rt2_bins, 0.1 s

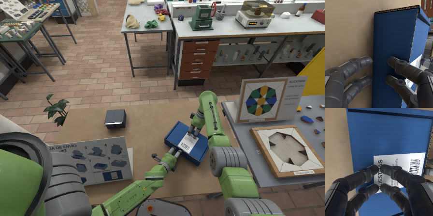R 531 -73 93, -27 10 -96, -88 37 29, 1, tips 18 -7 146, 18 10 147, -18 9 147, -18 -8 146. L 411 8 39, 74 -28 -62, 57 -23 79, 24, tips 18 22 147, 18 -19 147, -18 -19 146, -18 20 148. Base. Camera 107 17 845, 60 14 -79, 22 -97 0

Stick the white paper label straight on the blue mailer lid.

0 128 129 127 123 115 128 255 128 127 128 128 128 128 128 128 128 128 128 128 128 128 128 128 128 128 191 128 128 128 128 128 128 128 128 128 128 128 128 128 128 128
